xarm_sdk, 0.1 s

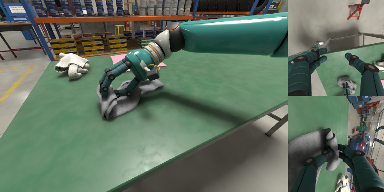R 457 30 870, -22 84 -50, -14 48 86, 3, tips 0 -12 145, 12 7 148, -12 8 148. L 379 341 1001, 0 0 -100, 100 -3 0, 45, tips 0 32 145, 12 -30 146, -12 -31 146. Base. Head -11 37. Camera 193 -17 1045, 78 -16 -60, -20 -98 0
right.set_servo_cartesian([456.6, 29.9, 870.5, 120.1, 0.4, -164.8])
right.set_gripper_position(18)
right.move_thumb(0.0, -12.2, 145.4)
right.move_index(11.5, 6.9, 147.8)
right.move_middle(-11.5, 8.1, 148.3)
left.set_servo_cartesian([379.2, 341.1, 1000.6, 180.0, 0.0, 88.5])
left.set_gripper_position(305)
left.move_thumb(0.0, 31.8, 145.4)
left.move_index(11.5, -30.4, 146.3)
left.move_middle(-11.5, -30.9, 146.3)
base.move(0.0, 0.0, 0.0)
head.move(-11.5, 37.1)

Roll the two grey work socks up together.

right.set_servo_cartesian([458.2, 24.5, 866.9, 115.3, 0.3, -164.7])
right.set_gripper_position(0)
right.move_thumb(0.0, 12.6, 132.6)
right.move_index(11.5, -13.8, 136.9)
right.move_middle(-11.5, -13.6, 137.0)
left.set_servo_cartesian([379.3, 341.0, 1000.8, 180.0, -0.1, 88.5])
left.set_gripper_position(306)
left.move_thumb(0.0, 32.3, 145.4)
left.move_index(11.5, -30.4, 146.2)
left.move_middle(-11.5, -30.9, 146.4)
base.move(0.0, -0.1, 0.0)
head.move(-11.6, 37.0)
